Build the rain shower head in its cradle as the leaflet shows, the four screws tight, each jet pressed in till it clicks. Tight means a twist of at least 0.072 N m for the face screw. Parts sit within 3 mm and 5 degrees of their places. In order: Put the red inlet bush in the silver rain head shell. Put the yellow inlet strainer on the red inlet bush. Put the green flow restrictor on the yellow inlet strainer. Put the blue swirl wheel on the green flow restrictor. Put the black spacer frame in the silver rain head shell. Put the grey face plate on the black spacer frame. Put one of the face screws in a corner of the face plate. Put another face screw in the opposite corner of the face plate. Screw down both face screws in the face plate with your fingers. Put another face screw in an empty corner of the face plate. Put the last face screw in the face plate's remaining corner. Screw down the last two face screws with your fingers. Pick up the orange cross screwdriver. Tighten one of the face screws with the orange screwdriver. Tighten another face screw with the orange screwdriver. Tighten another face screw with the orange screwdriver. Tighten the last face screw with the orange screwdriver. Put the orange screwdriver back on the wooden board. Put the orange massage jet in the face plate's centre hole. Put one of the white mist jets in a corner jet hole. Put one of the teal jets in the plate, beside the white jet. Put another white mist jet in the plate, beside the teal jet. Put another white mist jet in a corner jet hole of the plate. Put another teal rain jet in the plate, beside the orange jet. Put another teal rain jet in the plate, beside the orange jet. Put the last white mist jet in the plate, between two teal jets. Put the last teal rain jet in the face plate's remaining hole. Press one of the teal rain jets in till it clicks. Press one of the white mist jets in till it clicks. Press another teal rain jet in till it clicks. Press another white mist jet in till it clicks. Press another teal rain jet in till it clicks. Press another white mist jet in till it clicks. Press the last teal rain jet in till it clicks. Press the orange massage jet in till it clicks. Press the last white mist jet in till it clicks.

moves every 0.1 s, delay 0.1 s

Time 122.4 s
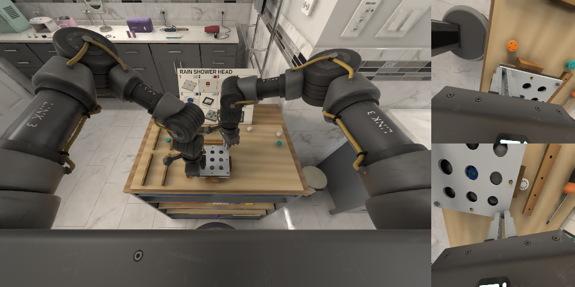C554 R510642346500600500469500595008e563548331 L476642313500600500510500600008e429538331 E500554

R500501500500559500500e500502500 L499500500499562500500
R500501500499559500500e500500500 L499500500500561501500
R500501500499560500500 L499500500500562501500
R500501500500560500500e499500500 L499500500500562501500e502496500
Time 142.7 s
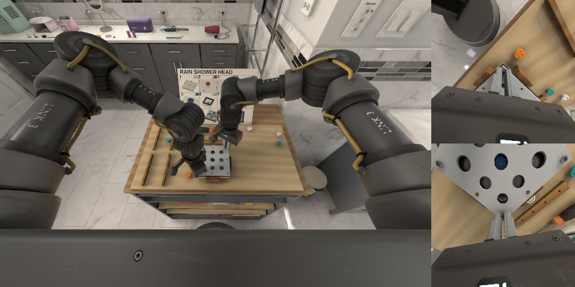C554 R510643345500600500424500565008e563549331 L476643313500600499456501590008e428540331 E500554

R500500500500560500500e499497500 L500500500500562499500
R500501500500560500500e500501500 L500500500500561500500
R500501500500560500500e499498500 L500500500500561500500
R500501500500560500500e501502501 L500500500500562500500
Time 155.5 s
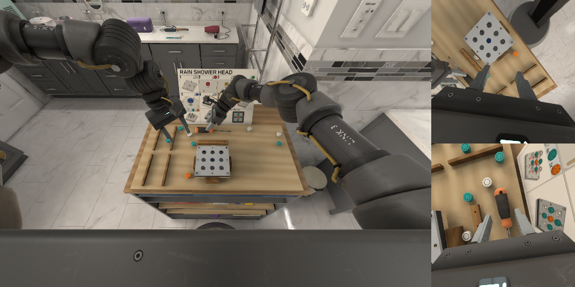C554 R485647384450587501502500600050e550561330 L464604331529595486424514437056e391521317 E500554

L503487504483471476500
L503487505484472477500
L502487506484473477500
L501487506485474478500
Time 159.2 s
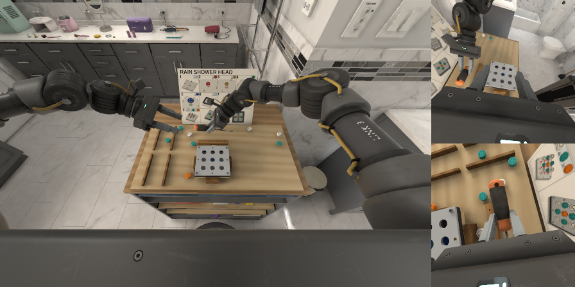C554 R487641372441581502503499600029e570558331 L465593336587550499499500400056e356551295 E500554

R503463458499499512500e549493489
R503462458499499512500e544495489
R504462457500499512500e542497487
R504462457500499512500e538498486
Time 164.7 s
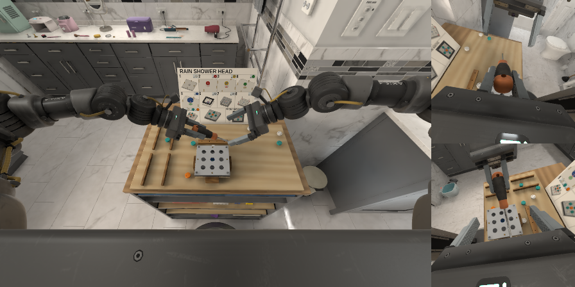C554 R511600335419558501501499600110e621545310 L486604336586551500500500400033e370558309 E500554

R559513495499500486500
R549523495499500484500
R531536495500500481500
R509547495500500480500 L500499500500502501500
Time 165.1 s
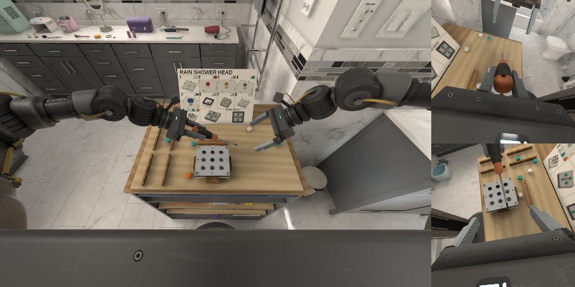C554 R533608333432573501502500600110e631540300 L486605336586551500500500400033e370559309 E500554

R490553496499500480500e461502537 L501499501501506503500
R481549497499500483500e455506539 L504499501503512506500
R483539498500499486500e460507532 L508498501505517509500
R490524498501500491500e473505520 L512496501506522512500
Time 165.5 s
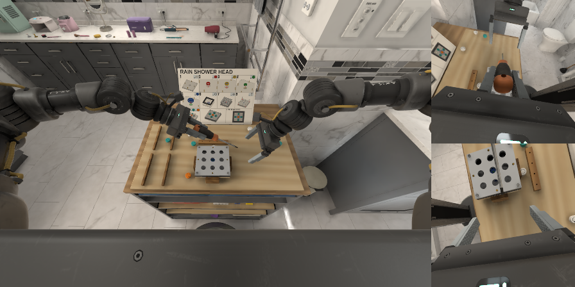C554 R530628331453588500501501600110e619541311 L488605336583556491488502401033e374555311 E500554

R497511498e487501509 L514496500507527515500
L515495500508531517500
L515496501509533518500
L514495503510533517500
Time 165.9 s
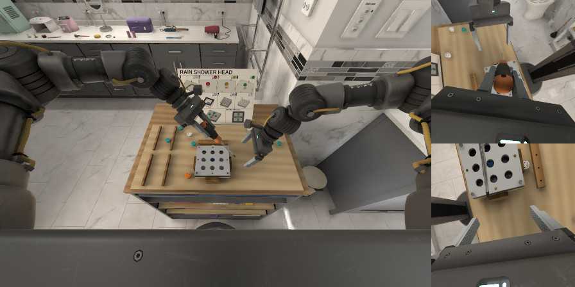C554 R528633331458591501502500600110e611543317 L493603336560573469449505414033e393541323 E500554

L513495505512533516500
L513494506515534513500
L514494507517534510500
L515494508519533507500
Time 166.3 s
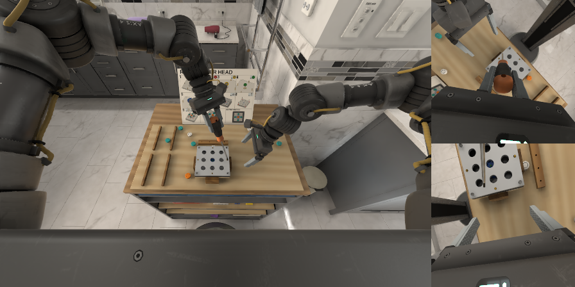C554 R527632331458591501502500600110e611543316 L498601339526589463414504449033e426521326 E500554

L515494509520533504500
L515494510520532503500e543471480
L514494509518531503500e538474479
L513495508516527503500
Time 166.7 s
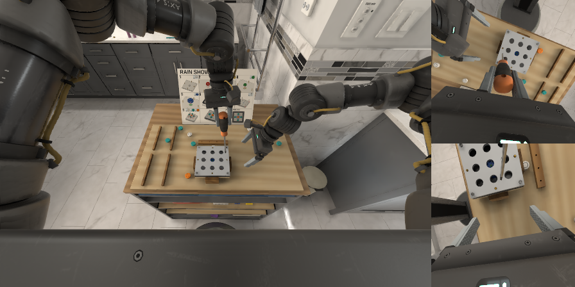C554 R527632331458591501501500600110e611543317 L505599343507598482400506494033e448508320 E500554

L512496507513523502500
L509502505510516502500e513498494
L505511503506510501500e506508502
L502515502503505500500
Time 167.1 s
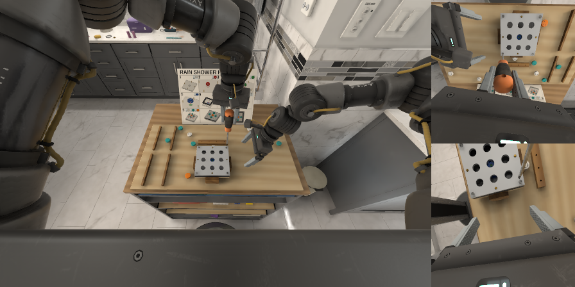C554 R527632331458591501502500600110e611543317 L509599345500600498403500524033e458503314 E500554

hold
L500502500
hold
hold
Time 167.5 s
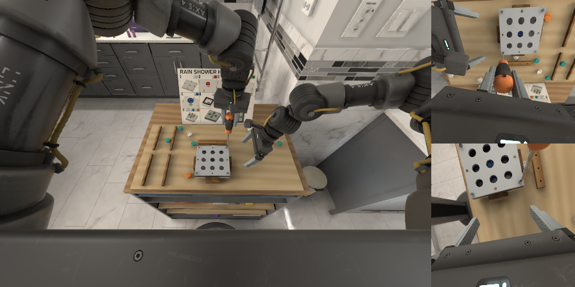C554 R528632331458591501502500600110e611543316 L509602346500600500404500527033e459505315 E500554

hold
hold
L499501500
L499502500
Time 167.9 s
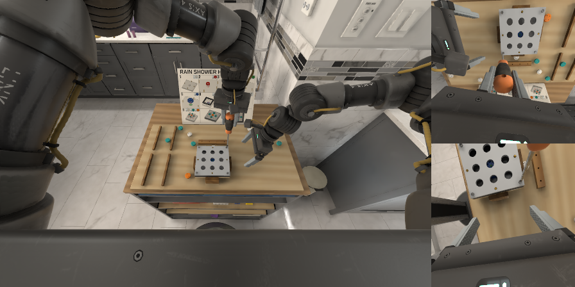C554 R528632331458591501502500600110e611543317 L509602346500600500404500527033e459505315 E500554

L499503500
L500504500
L500505500
L500506500500502500500
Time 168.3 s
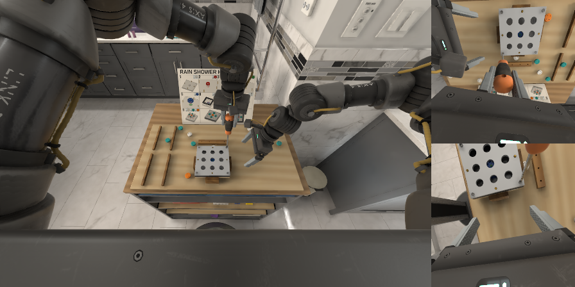C554 R528632331458591501502500600110e611543317 L509603346500600500404500527033e458506316 E500554

L500504500500509500500e498506504
L501504500500518499500e498505504
L500504500500530499500e499503502
L500504500499540499500e499502501
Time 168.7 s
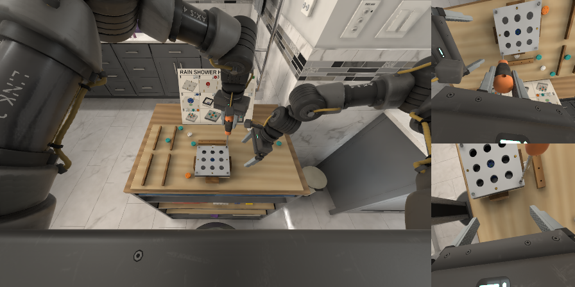C554 R528632331458591501502500600110e611543317 L509604346499600500410499543033e459507317 E500554

L501504500499545500500e497505503
L501504500499543500500e499503502
L500504500499528499500
hold
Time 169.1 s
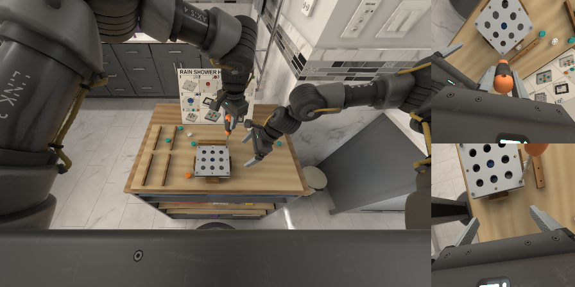C554 R528632331458591501502500600110e611543317 L509604346499600500448500585033e459508317 E500554

hold
hold
hold
L501504499500514500500e500503502
